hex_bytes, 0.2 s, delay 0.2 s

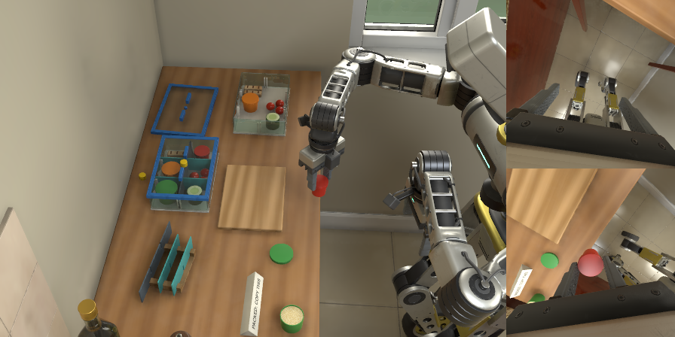R 144 1158 1076, 0 100 0, 75 0 67, 44. L 347 1133 895, 0 100 0, -13 0 99, 110. Base. Camera 1305, -1 72 69, 100 2 0

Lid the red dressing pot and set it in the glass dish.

800800800800800800BAA80080080080080080000083A8007FA
